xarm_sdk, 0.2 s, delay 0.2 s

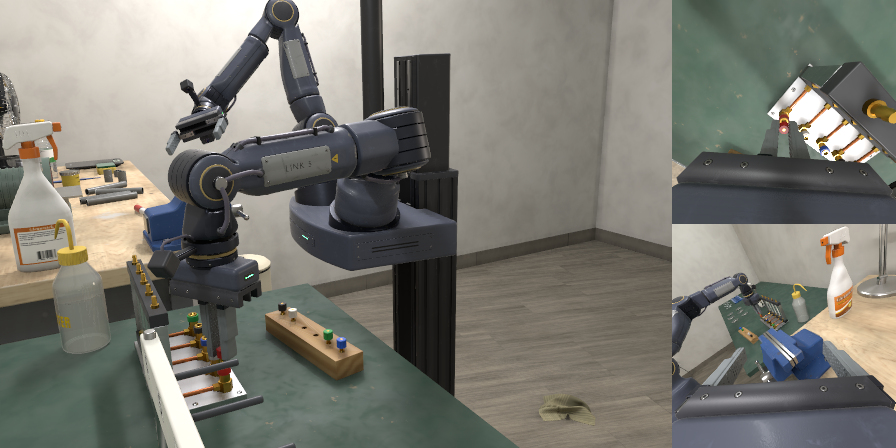R 402 -44 276, 33 88 -34, 86 -42 -27, 110. L 452 613 73, -1 0 -100, 66 -75 0, 13. Camera 524 1306 411, -31 -92 -25, -94 33 -4
right.set_servo_cartesian([402.1, -44.1, 275.7, -141.0, -64.3, 27.8])
right.set_gripper_position(850)
left.set_servo_cartesian([452.2, 613.3, 73.5, -179.8, 0.6, 41.2])
left.set_gripper_position(99)

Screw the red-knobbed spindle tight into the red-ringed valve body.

right.set_servo_cartesian([402.3, -44.1, 275.7, -141.0, -64.4, 27.7])
left.set_servo_cartesian([451.8, 613.6, 72.2, -179.9, 0.5, 24.8])
left.set_gripper_position(215)
